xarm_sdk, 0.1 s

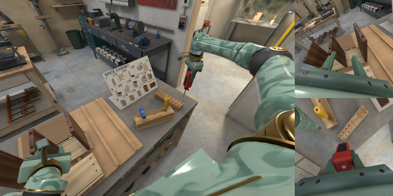R 466 -559 1146, 0 -2 -100, 94 -34 1, 42. L 406 189 1121, 84 21 -50, -11 -84 -53, 50. Base. Head -30 45. Camera 93 -41 1553, 61 -35 -71, -50 -87 0
right.set_servo_cartesian([466.3, -559.0, 1146.4, 179.7, 1.2, 70.3])
right.set_gripper_position(323)
left.set_servo_cartesian([405.6, 189.4, 1121.2, -133.4, -42.9, -43.1])
left.set_gripper_position(384)
base.move(0.0, 0.0, 0.0)
head.move(-30.1, 45.0)

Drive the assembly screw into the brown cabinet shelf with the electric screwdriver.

right.set_servo_cartesian([466.2, -558.7, 1147.6, 179.7, 1.2, 70.3])
right.set_gripper_position(10)
left.set_servo_cartesian([384.9, 207.3, 1093.1, -130.3, -56.2, -38.4])
base.move(0.0, -0.1, 0.0)
head.move(-29.9, 45.0)
